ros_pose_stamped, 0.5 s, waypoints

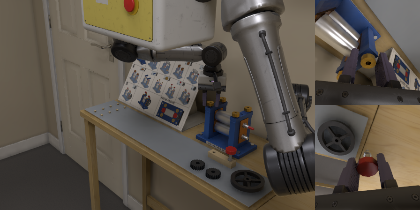R 273 -261 138, 0 1 -100, 50 -87 0, 34. L 372 83 160, -1 -1 -100, -61 80 0, 33. Base. Camera -568 -680 668, 61 68 -40, 75 -67 1
right_pose: {position: {x: 0.2728, y: -0.2614, z: 0.1384}, orientation: {x: -0.967, y: -0.256, z: -0.002, w: 0.002}}
right_gripper: {position: 0.0342}
left_pose: {position: {x: 0.3718, y: 0.0830, z: 0.1605}, orientation: {x: 0.320, y: -0.947, z: 0.000, w: 0.008}}
left_gripper: {position: 0.0329}
base: {forward: 0.0000, left: 0.0000, turn_left: 0.000}

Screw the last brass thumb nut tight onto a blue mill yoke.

right_pose: {position: {x: 0.2731, y: -0.2613, z: 0.1386}, orientation: {x: -0.967, y: -0.257, z: -0.002, w: 0.002}}
right_gripper: {position: 0.0000}
left_pose: {position: {x: 0.3718, y: 0.0831, z: 0.1608}, orientation: {x: 0.603, y: -0.798, z: 0.000, w: 0.002}}
left_gripper: {position: 0.0149}
